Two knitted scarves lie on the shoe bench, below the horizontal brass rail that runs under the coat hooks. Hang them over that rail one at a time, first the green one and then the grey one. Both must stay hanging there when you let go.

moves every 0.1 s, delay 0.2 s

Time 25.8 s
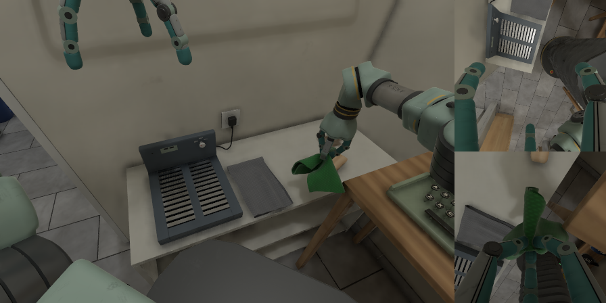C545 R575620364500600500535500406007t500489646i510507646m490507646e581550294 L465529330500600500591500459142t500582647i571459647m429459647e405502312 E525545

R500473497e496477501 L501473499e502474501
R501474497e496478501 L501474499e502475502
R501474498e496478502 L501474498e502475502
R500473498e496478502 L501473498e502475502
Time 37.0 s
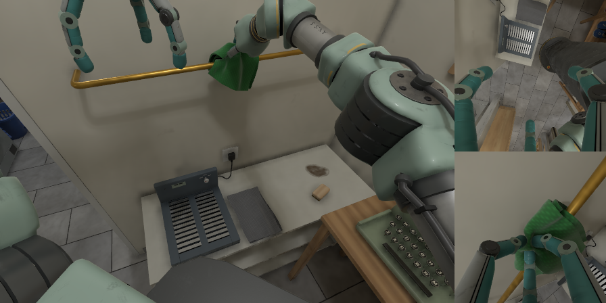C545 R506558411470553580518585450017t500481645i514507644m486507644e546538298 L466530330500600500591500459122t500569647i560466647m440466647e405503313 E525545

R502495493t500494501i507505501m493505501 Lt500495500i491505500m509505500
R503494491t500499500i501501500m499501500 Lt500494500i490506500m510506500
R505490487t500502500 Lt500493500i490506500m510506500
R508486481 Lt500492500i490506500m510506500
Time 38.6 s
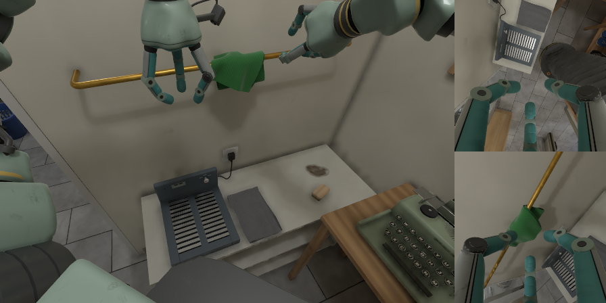C545 R542545375471555579519584449046t500469647i527516647m473516646e604525275 L479558340499600500594501465041t500532646i523486646m477486646e413518327 E525545

R549494458498500499500 L530557516
R544495463 L530557516501497499500t500505502
R535496470 L530557517501497499500
R525497478 L530557517501496499500
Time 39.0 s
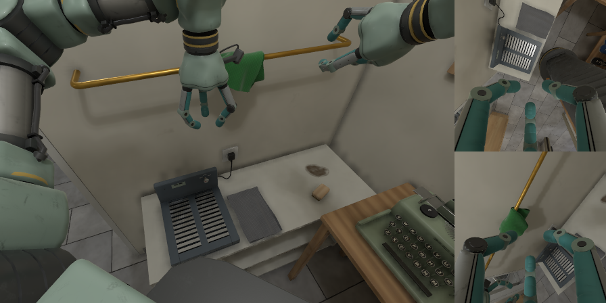C545 R559544361472556578520583447046t500469647i527516647m473516646e618525261 L489578347499600500595501468044t500531646i525485646m475485646e421529335 E525545

R513497487499499500500 L530557517500496500500
L529557517500497500500
L529557517500497499500
L529557517501497499500
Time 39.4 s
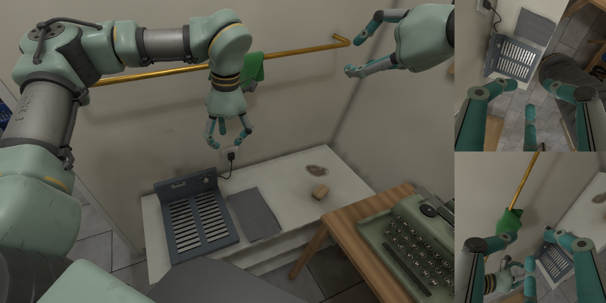C545 R566543356471557577520582447046t500469647i527516647m473516646e623526255 L500598353499600500596501473046t500531646i527485646m473485646e431540341 E525545

L529557517501496499500
L529557517
R500499498 L529556518501497499500
L529556518501497500500
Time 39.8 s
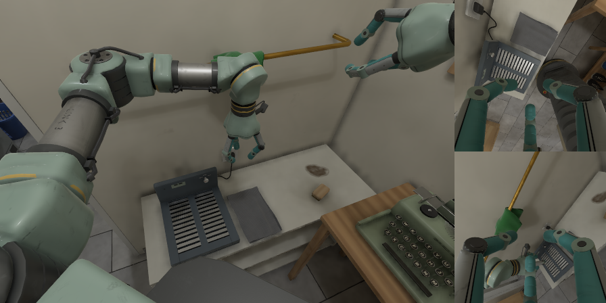C545 R566543356471557577521582447046t500469647i527516647m473516646e623526255 L510618359499600500597501477046t500531646i527485646m473485646e442552343 E525545

L528556519500496500500
L528556519500497500500
L526553519500497499500
L524547518501497499500
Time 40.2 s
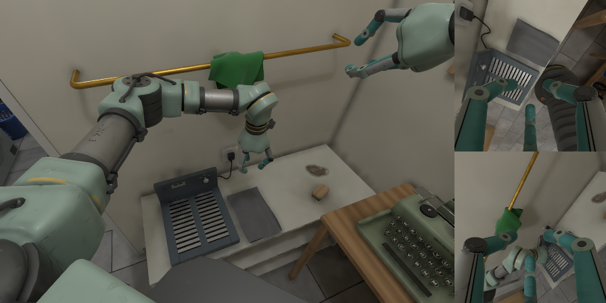C545 R566543356471557577521582447046t500469647i527516647m473516646e623526255 L520638366499600500598501480046t500531646i527485646m473485646e455565343 E525545

L518537514
L513526510
L507513505
L502505502
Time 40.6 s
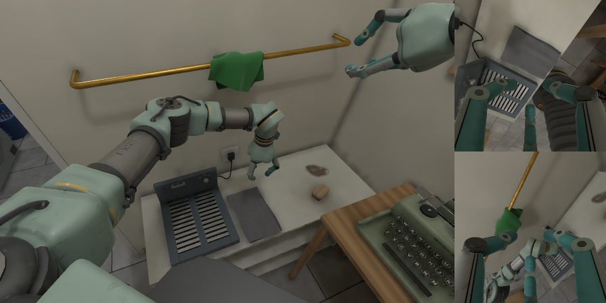C545 R566543355471557577521582446046t500469647i527516647m473516646e623526255 L527653372499600500599501483046t500531646i527485646m473485646e467574340 E525545

hold
hold
hold
hold
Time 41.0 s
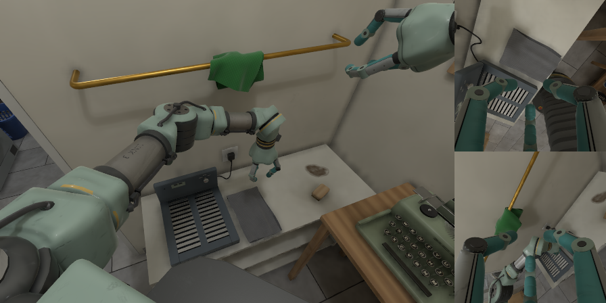C545 R566543355471557577521582447046t500469647i527516647m473516646e623526255 L528655373500600500599500483046t500531646i527485646m473485646e468575340 E525545

hold
R498499499 L499497498
hold
L498496498
R498499499 L498497498
hold
